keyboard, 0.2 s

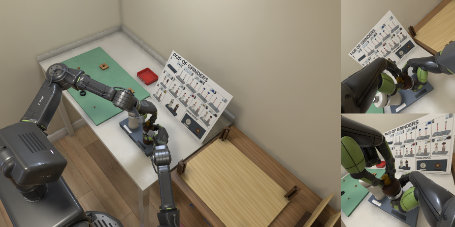R -27 1004 695, -62 57 53, 65 0 76, 41, tips 15 17 124, 24 73 125, 6 74 125, -10 43 56, -22 42 51. L -32 931 698, 0 100 -1, -82 -1 -57, 12, tips 13 -31 124, 25 -58 126, 6 -59 125, -10 -40 60, -21 -40 54. Base. Camera 1113, 6 78 63, 100 -7 0

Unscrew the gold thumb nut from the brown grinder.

R> x15 L> d1 i1 q23 x12 thumb 1 1 0 ring 0 -1 -2 little 0 -1 -1
